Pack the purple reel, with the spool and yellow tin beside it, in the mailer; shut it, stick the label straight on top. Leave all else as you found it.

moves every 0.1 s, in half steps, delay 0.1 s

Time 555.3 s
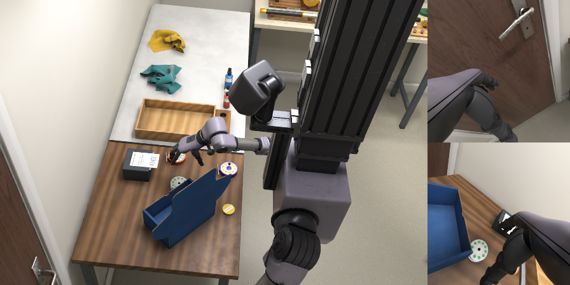C547 R497854545500600500400500507096t515488623i526605624m505606625r484606622l460602603e598833554 L431854357500600500600500493096t515512623i526395624m505394625r484394622l460398603e531830365

hold
R507500508503500497500
R516498520509502490500
R528496535513504483500
R536496544518506479500
R544496556522506473500
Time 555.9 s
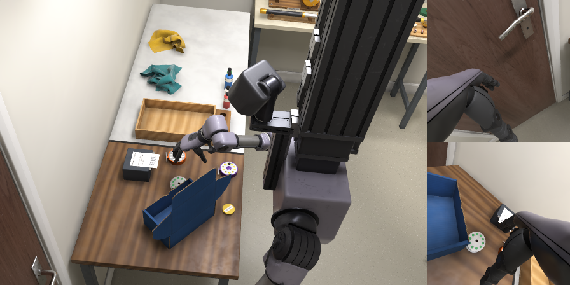C547 R502854550508599507401508510096t515488623i526605624m505606625r484606622l460602603e598830558 L431854357500600500600500493096t515512623i526395624m505394625r484394622l460398603e531830365

R550496560527506469500
R551494564526506467500
R549496559525506469500
R542496551521506475500
R533498537516504481500
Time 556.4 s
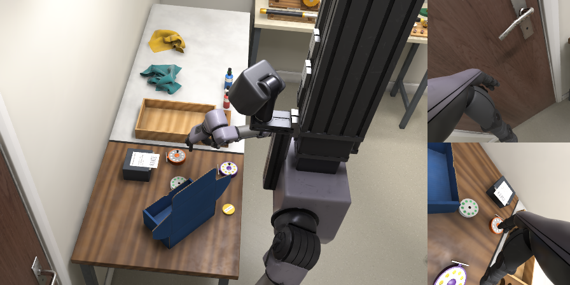C547 R515852566534590526406530519096t515488623i526605624m505606625r484606622l460602603e598820570 L431855357500600500600500493096t515512623i526395624m505394625r484394622l460398603e531830365

R520498527510504488500
R509500512504502494500
R503500503501500497500
R500500500
hold
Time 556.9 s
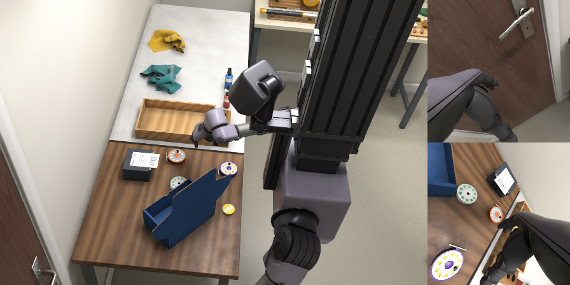C547 R519852570541586531409536523096t515488623i526605624m505606625r484606622l460602603e598816573 L431854357500600500600500493096t515512623i526395624m505394625r484394622l460398603e531830365

hold
R500494500 L500496500
R500482500e499486498 L500484500e500484500
R500468500e500474494 L500466500e500466500
R499454498e501452502 L499452498e500454500
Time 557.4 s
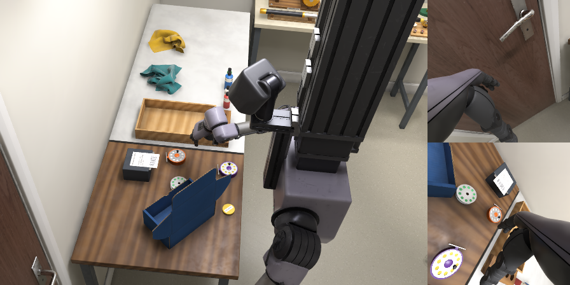C547 R519849570541586531409536523096t515488623i526605624m505606625r484606622l460602603e598815573 L431852357500600500600500493096t515512623i526395624m505394625r484394622l460398603e531829365

R500444500e499432520 L500444500e497452499
R501448502e499440513 L501448502e497454499
R500456500e500452504 L500454500e500456500
R502456499e500456500 L499456498e500456500
R500454500e500454500 L500456500e500456500
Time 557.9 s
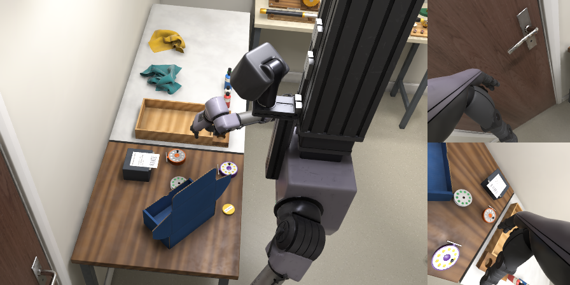C547 R519837570541586531409536523096t515488623i526605624m505606625r484606622l460602603e597802575 L431839357500600500600500493096t515512623i526395624m505394625r484394622l460398603e531817365

R500456500e500456500 L500456500e500456500
R500462500e502466493 L500462500e501458502
R500474500e502486478 L500474500e503462503
R500488500e501498480
hold
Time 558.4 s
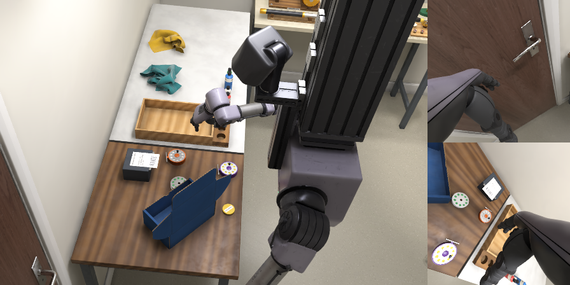C547 R519827570541586531409536523096t515488623i526605624m505606625r484606622l460602603e598792573 L431830357500600500600500493096t515512623i526395624m505394625r484394622l460398603e531806365

hold
hold
hold
L500498500
B499496498
B497490495
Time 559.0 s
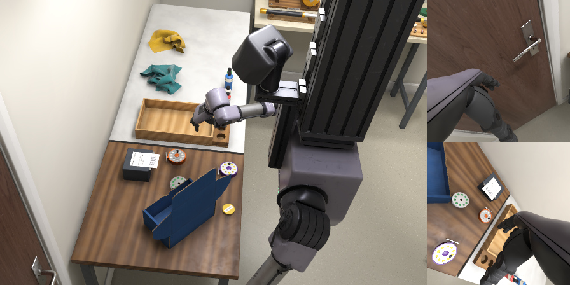C547 R519827570541586531409536523096t515488623i526605624m505606625r484606622l460602603e598792572 L431830357500600500600500493096t515512623i526395624m505394625r484394622l460398603e532805365

B494483492
B491476489
B489469486
B487463483
B484456480
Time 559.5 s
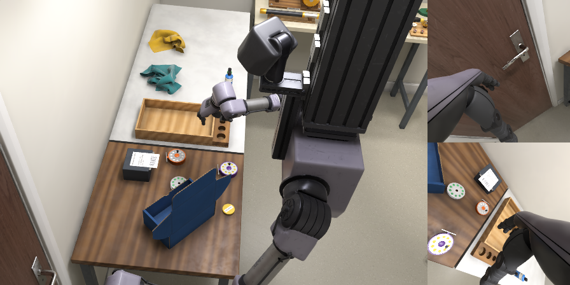C547 R526827581542586530410536526096t515488623i526605624m505606625r484606622l460602603e606792581 L432830371500600500599500490096t515512623i526395624m505394625r484394622l460398603e533805376

B482452478
B481447476
B479443474
B478439471
B476435470
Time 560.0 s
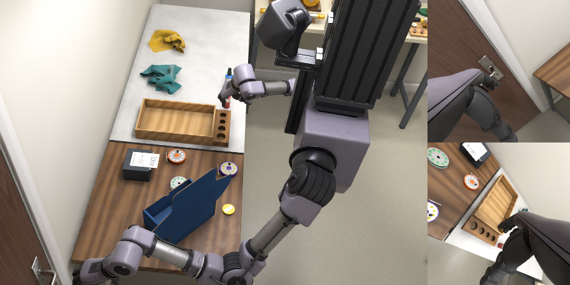C547 R549827610544586526412535533096t515488623i526605624m505606625r484606622l460602603e628792604 L438830409500600500598500481096t515512623i526395624m505394625r484394622l460398603e538805405

B475433469
B474430468
B474430467
B473428466
B473428467
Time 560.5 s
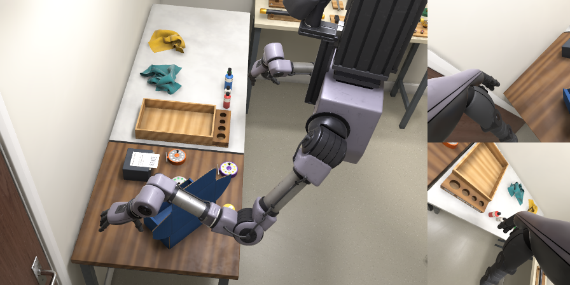C547 R583827647547586521417535543096t515488623i526605624m505606625r484606622l460602603e661792632 L450830459500600500596500470096t515512623i526395624m505394625r484394622l460398603e550805445

B474430468
B474431468
B475433468
B476435470
B477439472
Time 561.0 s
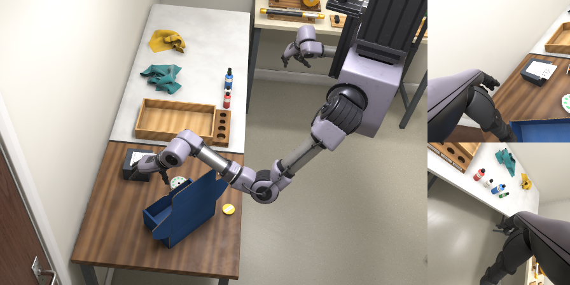C547 R623827681549586515422536552096t515488623i526605624m505606625r484606622l460602603e699792656 L469830510500600500591500459096t515512623i526395624m505394625r484394622l460398603e566805484

B479444474
B481448475
B483452478
B485459481
B487464484
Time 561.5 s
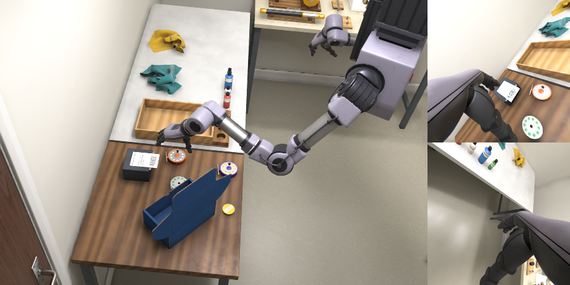C547 R658827704551586511428535559096t515488623i526605624m505606625r484606622l460602603e730792673 L488830549500600500587500451096t515512623i526395624m505394625r484394622l460398603e583805513

B490471486
B492477489
B495484493
B497491496
B501497501
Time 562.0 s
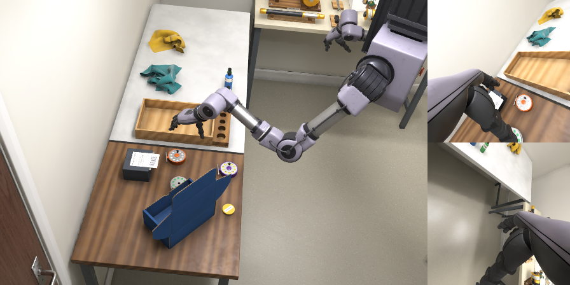C547 R676827714551586508430536562096t515488623i526605624m505606625r484606622l460602603e747792680 L499830567500600500585500447096t515512623i526395624m505394625r484394622l460398603e592805527

B508497507
B518493517
B529488527
B538485536
B546482544
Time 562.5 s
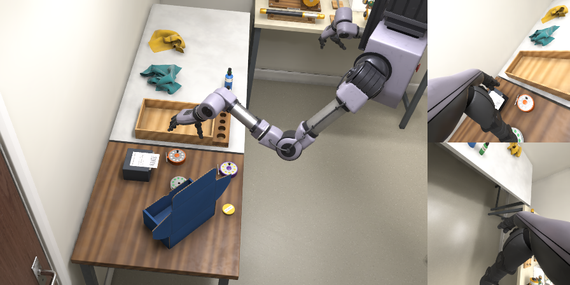C547 R666827720551586510428536559096t515488623i526605624m505606625r484606622l460602603e739792688 L496830565500600500587500451096t515512623i526395624m505394625r484394622l460398603e590805529

B554479551
B560477557
B564477560
B565477562
B566476563
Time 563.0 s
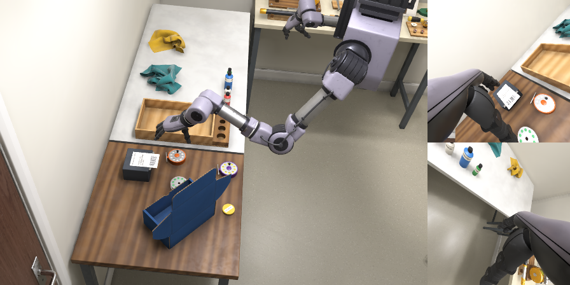C547 R621827738548585520418536545096t515488623i526605624m505606625r484606622l460602603e698793720 L483830554500600500595500468096t515512623i526395624m505394625r484394622l460398603e582805536

B565476562
B563477560
B559479555
B552481549
B545483543
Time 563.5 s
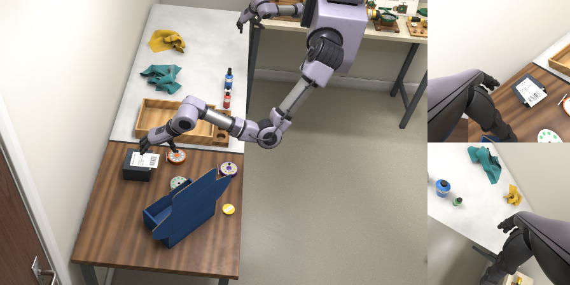C547 R565827748543585530410536526096t515488623i526605624m505606625r484606622l460602603e644793747 L469830538500600500599500489096t515512623i526395624m505394625r484394622l460398603e570805542

B536486535
B527489526
B517493516
B508497508
hold
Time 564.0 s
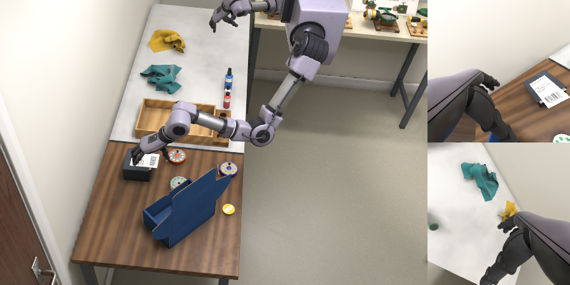C547 R534827748539586534408536516096t515488623i526605624m505606625r484606622l460602603e613793756 L464830529500600500600500501096t515512623i526395624m505394625r484394622l460398603e564805544

hold
hold
hold
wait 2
Lr500502500
Lr502520501l502508504
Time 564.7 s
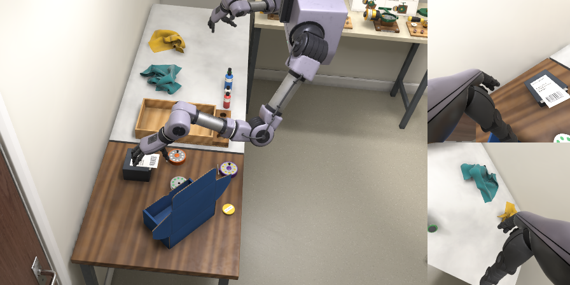C547 R534827747539586534408536515096t515488623i526605624m505606625r484606622l460602603e612792756 L464830528500600500600500501096t515512623i526395624m505394625r484394622l460398603e564805544

Lr504551487l508536505
Lr505561457l512560485
Lr503540447l510552457
Ll504525455
Lr500502488l500504475
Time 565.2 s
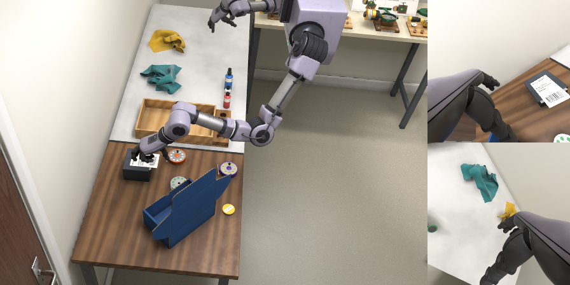C547 R534827747539586534408536515096t515488623i526605624m505606625r484606622l460602603e612792756 L464830528500600500600500501096t515512623i526395624m505394625r489460575l473463577e564805544

Lr500500495l500499491
L503502501t500499501i500501501m500502500l500499496
L518510508500506500500t500496501
L539520518498514501500t500491503i500505502m500506501r500500497l500500497
L559530527498522501500t500501500i500499500m500501500r500500499l500500499
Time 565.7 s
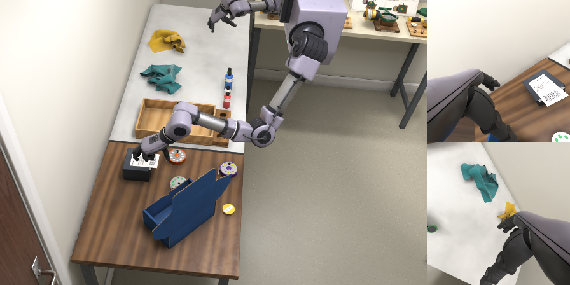C547 R534827747539586534408535515096t515488623i526605624m505606625r484606622l460602603e612792756 L466831529500600500600500498096t515509624i526397625m505396625r489460566l473462560e565806544

L573538535498528501500t500503500m500499500r500500501
L589548544499532503500r500500501l500500501
L598554547497536503500
L604556551496538501500i500499500
L602554550498538501500
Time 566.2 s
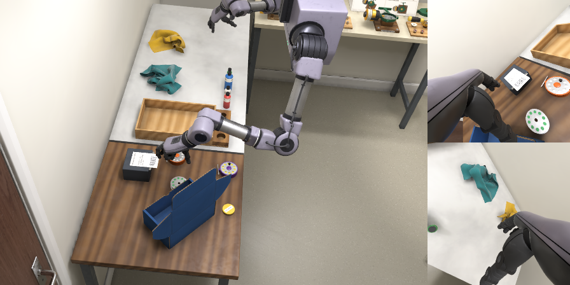C547 R534827747539586534408536515096t515488623i526605624m505606625r484606622l460602603e612792756 L488842539498600496596501471096t515511623i526397625m505396626r489460566l473462559e587811539

L602556552498538501500
L603556549498540501500
L603554549499540503500
L603554547497540503500
L605554549496540501500
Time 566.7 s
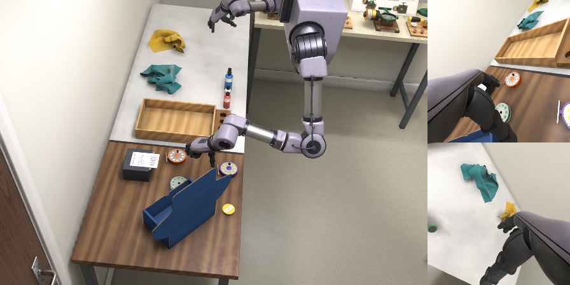C547 R534827747539586534408536515096t515488623i526605624m505606625r484606622l460602603e612792756 L514856552494600495580502440096t515511623i526396625m505396626r489460566l473462559e613810536

L601554548498540501500
L595550544498538501500
L582542538498532501500
L569534532498526501500
L551526522498520501500
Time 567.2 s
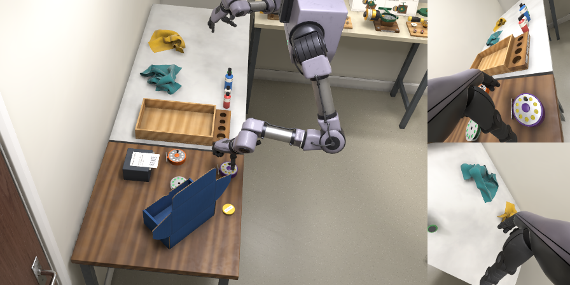C547 R534827748539586534408536515096t515488623i526605624m505606625r484606622l460602603e612792756 L538869564491599494557500418096t515511623i526396625m505396626r489460566l473462559e632807541

L526514512
hold
L500500500
hold
L500504500
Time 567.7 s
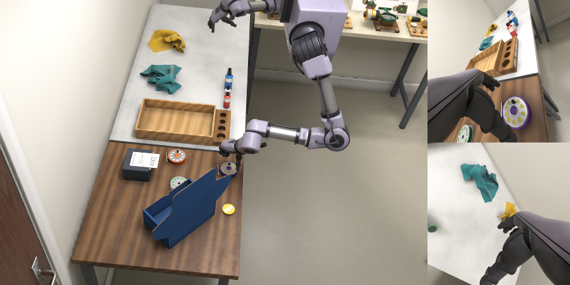C547 R534827747539586534408536515096t515488623i526605624m505606625r484606622l460602603e612792756 L543871566490599494551500414096t515511623i526396625m505396626r489460566l473462559e637806544

L500516500
L502532499
L502546499
L502552499500502500500
L500548500
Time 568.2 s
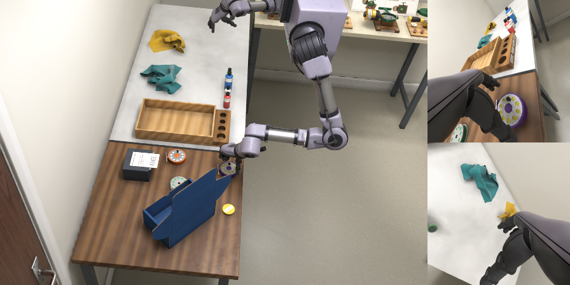C547 R534827747539586534408536515096t515488623i526605624m505606625r484606622l460602603e612792756 L543879566490599494551500414096t515511623i526396625m505396626r489460566l473462559e636808547

L500540500
L500532500
L500524500
hold
hold
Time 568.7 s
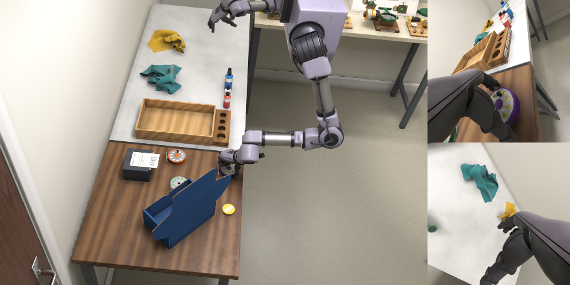C547 R534827747539586534408536515096t515488623i526605624m505606625r484606622l460602603e612792756 L543887566490599494551500414096t515511623i526396625m505396626r489460566l473462559e633811552

L500500500
hold
Lt500495501i500502501m500501500
Lt500492501i499506501m500504500
Li500505501
Lt500495500i500501499m500504500
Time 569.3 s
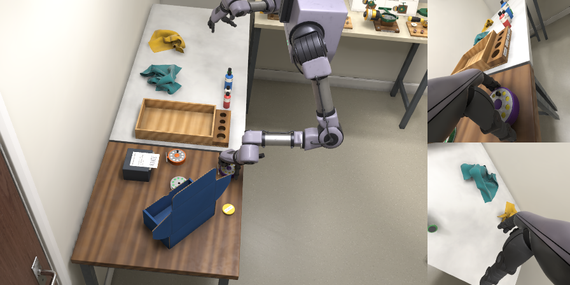C547 R534827747539586534408536515096t515488623i526605624m505606625r484606622l460602603e612792756 L543887566490599494551500414089t515504624i525402627m505398626r489460566l473462559e633812552

Lt500496500i501493498m500504500
Lt500496500m500504500
Lt500495500m500505500
Lt500495500m500505500
Lt500501500m500505500
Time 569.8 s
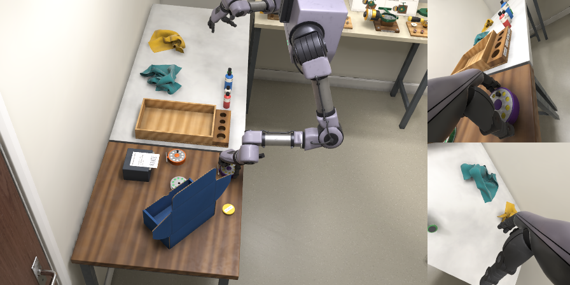C547 R534827747539586534408536515096t515488623i526605624m505606625r484606622l460602603e612792756 L543887566490599494551500414081t515498624i525399626m505405625r489460566l473462559e633812552

Lm500505500
Lt500494500i501500500m500502500
Lt500484500i500504501m500505500r500500498l500500498
Lt501476499i500508502m500509499r500500497
L500500500i500507502m500512499r500500497l500500497
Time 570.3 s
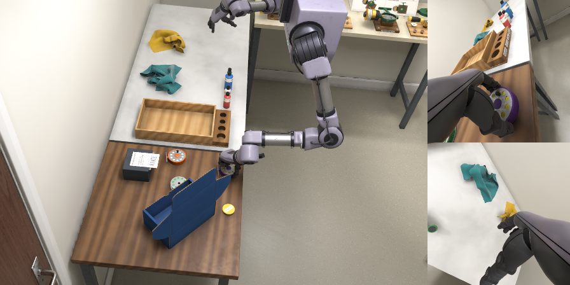C547 R534827747539586534408536515096t515488623i526605624m505606625r484606622l460602603e612792756 L543887566490599494551500414075t515495624i525402627m505406626r489460565l473462558e633812552

Lt501479498i500506501m500515498r500500497
Li500505501r500500497l500500498
Lr500500497l500500498
Lr500500497l500500498
hold
L499498498500498500500r500499498l500499498
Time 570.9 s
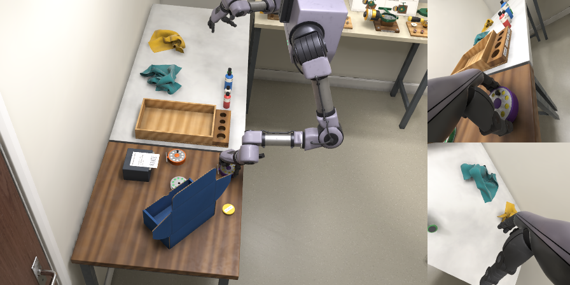C547 R534827747539586534408536515096t515488623i526605624m505606625r484606622l460602603e612792756 L543888566490599494551500414073t515494624i525404627m505407625r489460559l473462555e633812552

L496486495500494500500
L490474491500488500500
L480466482500482500500t500480499i500504501r500499499l500499498
L473460472500472500500
L460454455500462500500
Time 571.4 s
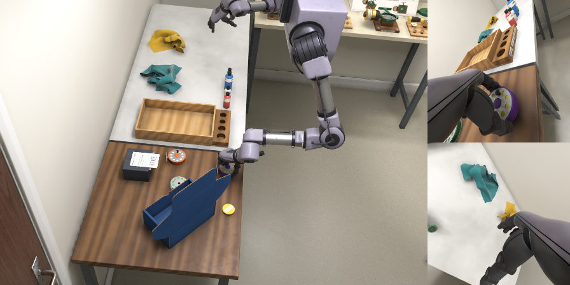C547 R534827748539586534408536515096t515488623i526605624m505606625r484606622l460602603e612792756 L542883564491599494557500418073t515494624i525404627m505407625r488459557l473461552e634810550

L453452447500454500500i500504501m500515499r500499499l500499499
L445446437500450500500
L440440430498446501500
L437438423498444501500
L436444424501444502500
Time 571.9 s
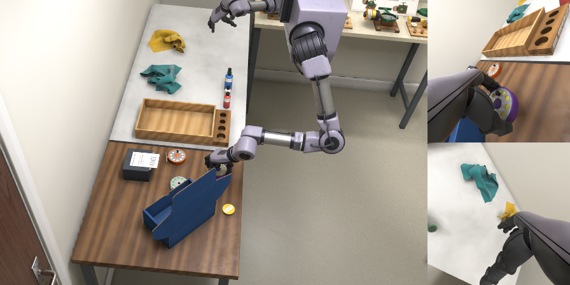C547 R534827747539586534408536515096t515488623i526605624m505606625r484606622l460602603e612792756 L529870549495599491585500447074t515494624i525404627m505407625r488457556l472460550e631807539

L433452422501444502500
L432462419498442501500
L426478416497442499500
L427492418497444499500
L432502425498448501500
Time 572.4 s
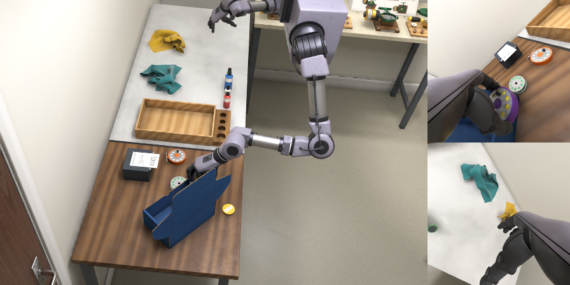C547 R534827747539586534408536515096t515488623i526605624m505606625r484606622l460602603e612792756 L512859529500599489600500495074t515494625i525404627m505407625r488457556l472460550e618807533

L439506433498454501500
L451508448500464500500
L461508459500472500500t502479499
L481506477497484499500
L493504492
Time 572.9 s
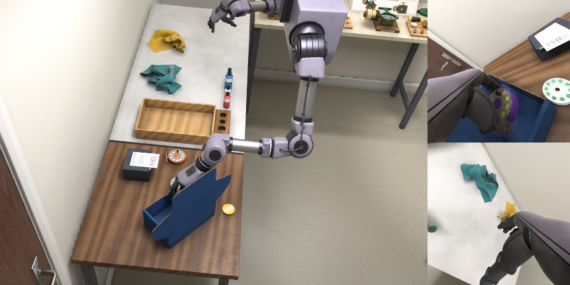C547 R534827747539586534408535515096t515488623i526605624m505606625r484606622l460602603e612792756 L498860513503599490595500532074t515494625i525404627m505407625r488457556l472460550e600811537

hold
L501500502500500500500
hold
L500502500
L501518502
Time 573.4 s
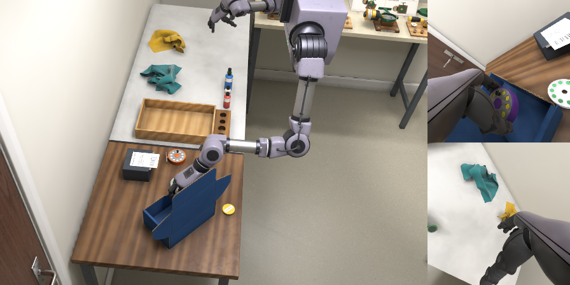C547 R534827747539586534408536515096t515488623i526605624m505606625r484606622l460602603e612792756 L497860512504599489594500535074t515494625i525404627m505407625r488457556l472460550e598812538

L501536502
L501554504
L501562502
L501568502
L500566500
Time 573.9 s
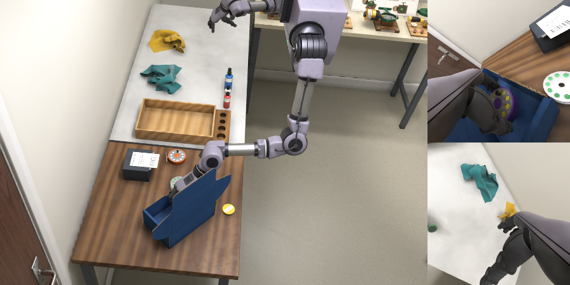C547 R534827748539586534408536515096t515488623i526605624m505606625r484606622l460602603e612792756 L497872512504599490594500535074t515494625i525404627m505407625r488457556l472460550e597814543

L499558498
L500546500
L500536500
L500528500
L500516500
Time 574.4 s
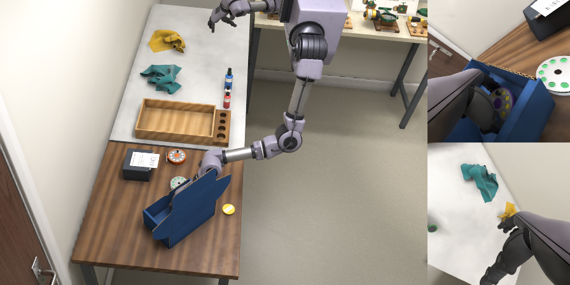C547 R534827747539586534408536515096t515488623i526605624m505606625r484606622l460602603e612792756 L497886512504599489594500534074t515494625i525404627m505407625r488457556l472460550e593816548

Lt501479498i501503500
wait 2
Lt500484499i501502500m500511499
Lt500494500i500501500m500503500
Lt500499500i500499500m500499500
Lt501500500
Li500498499m500499500
Lt500500501m500499500
Lt500502500m500497500
Lt500502500i500497499
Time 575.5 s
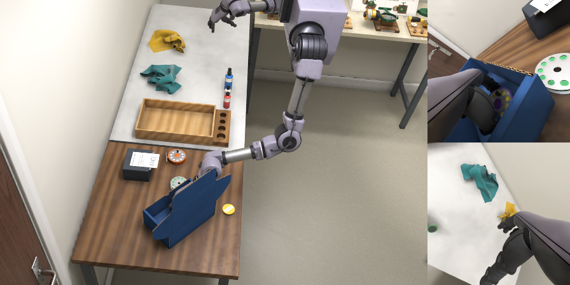C547 R534827747539586534408536515096t515488623i526605624m505606625r484606622l460602603e612792756 L497887512504599489594500534078t515498625i525404627m505405626r488457556l472460550e593817549

Lt500502500
Lm500499500
Lt500500501i500495499
Lt500499500
hold
L500496500t500503500i500496499m500499500r500502504l500501504
L500478500t500506500i500496499r500501505l501503505
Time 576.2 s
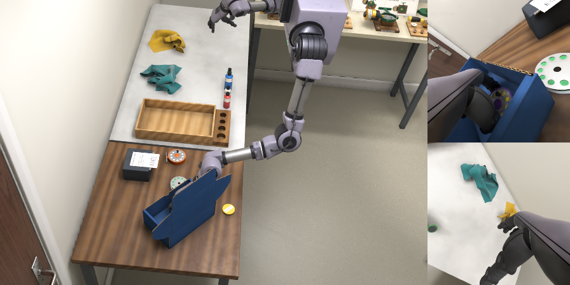C547 R534827747539586534408536515096t515488623i526605624m505606625r484606622l460602603e612792756 L497887512504599489594500535083t515499625i525400626m505402626r488457556l472460550e593817549

L500454500i500496499r500501505l501502506
L499426498i500497499r500501506l500501505
L499408503i500499500
L496400523495500498500l500500502
L495410549487502494500i500502501r500500502
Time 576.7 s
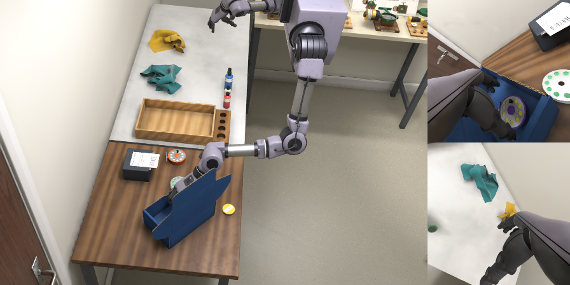C547 R534827747539586534408536515096t515488623i526605624m505606625r484606622l460602603e612792756 L497870513504599489594500535091t515505625i526396625m505402626r489460565l473462558e597815544

L488452588480502492500r500500501l500500501
L483494611476502492500i500501500
L478530615475502490500i500502500
L473546595475504490500i500502500
L471548572478504493500i500502500
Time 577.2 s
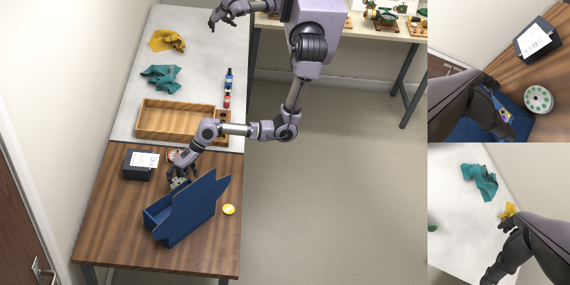C547 R534827748539586535408536515096t515488623i526605624m505606625r484606622l460602603e612793756 L494864535510595470594500533090t515505625i525400626m505402626r489460566l473462559e592821566

L476540549485504495500i500502500
L485522523
L494508507
L500502500500500500500
hold
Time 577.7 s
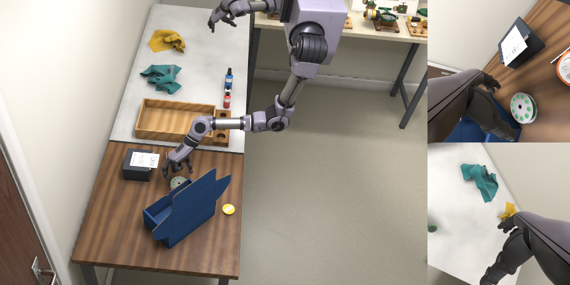C547 R534827747539586534408535515096t515488623i526605624m505606625r484606622l460602603e612792756 L489871543513591462595500531088t515505625i525402626m505402626r489460566l473462560e586821580

L500502500t500503500i500497500m500497500
L500516500
L499532503
L499546503
L499552503
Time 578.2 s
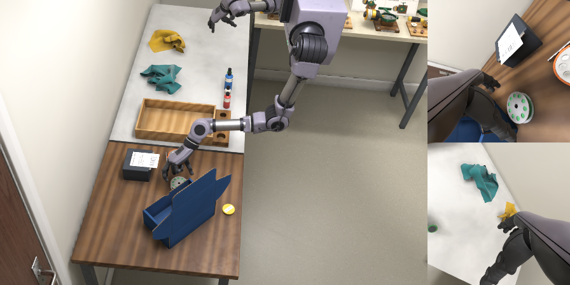C547 R534827747539586534408536515096t515488623i526605624m505606625r484606622l460602603e612792756 L489876544513591462595500531094t515508624i525399626m505399626r489460566l473462560e586821580

L500550500
L500542500
L498530501
L498524501
L500514500
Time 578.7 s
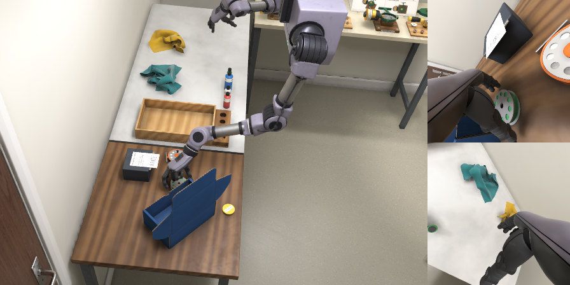C547 R534827747539586534408536515096t515488623i526605624m505606625r484606622l460602603e612792756 L489886544513591462595500531094t515508624i525399626m505399626r489460566l473462560e583821580

hold
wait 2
Lt500498500i500501500m500501500
Lt500495500i500505500m500504500
Lt500495500
Lt500495500i500504500m500504500
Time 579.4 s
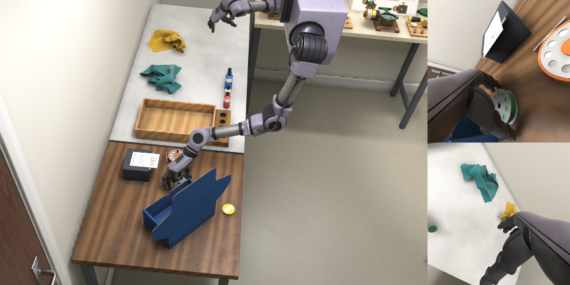C547 R534827747539586534408536515096t515488623i526605624m505606625r484606622l460602603e612792756 L489888544513591462595500531087t515504624i525403626m505401626r489460566l473462560e583821580

Lt500495500i500504500m500504500
Lt500495500i500504500m500505500
Lt500495500i500504500m500505500
Lt500495500i500504500m500505500
Lt500495500i500504500m500505500
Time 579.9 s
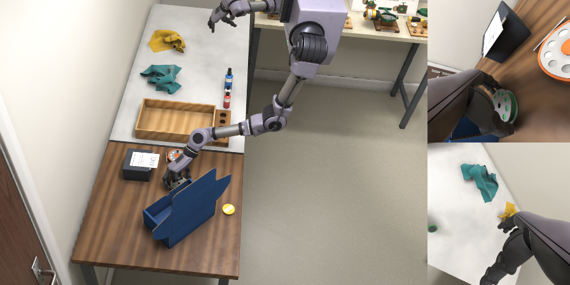C547 R534827747539586534408536515096t515488623i526605624m505606625r484606622l460602603e612792756 L489888544513591462595500531073t515497624i525409626m505408625r489460566l473462560e583821580

Lt500495500i500504500m500505500
Lt499500500i500504500m500505500
Lt500496500i500501500m500502500
Lt500486500i500504500m500505499r500500498l500500498
Lt501477498i500507500m500508498r500500497
Lt501477498i499509500m500510498r500500497l500500497
